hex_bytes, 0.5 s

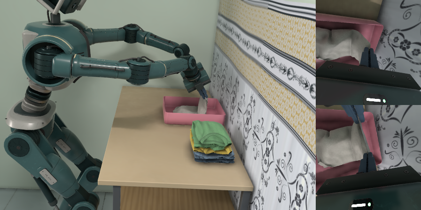R 248 518 1470, 49 80 33, 85 -53 1, 2. L 246 519 1572, 53 84 -15, 85 -53 0, 3. Base. Camera 646, 2 37 93, 100 -6 0

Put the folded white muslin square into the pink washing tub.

7F377A82982A80A816FFF80675780F8347FF7F9F44800800800
